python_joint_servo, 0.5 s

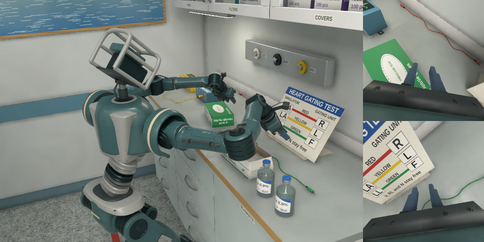R joints 16 99 -7 118 -114 72 81, 452 -487 132, 58 -33 -75, -69 -69 -22, 28. L joints 97 -5 -91 53 -124 73 68, 676 -54 126, 71 4 -71, 7 -100 1, 31. Torso joints 320. Base. Camera -686 -1038 722, 65 65 -39, 69 -72 -6
right.servo_j([0.282, 1.723, -0.126, 2.065, -1.992, 1.256, 1.415])
right.gripper.move(0.028)
left.servo_j([1.695, -0.088, -1.580, 0.927, -2.171, 1.271, 1.180])
left.gripper.move(0.031)
torso.move(0.320)
base.move(0.000, 0.000, 0.000)

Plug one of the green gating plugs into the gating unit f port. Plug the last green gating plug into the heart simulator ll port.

right.servo_j([0.278, 1.721, -0.121, 2.065, -1.993, 1.258, 1.415])
base.move(-0.035, -0.055, -0.024)
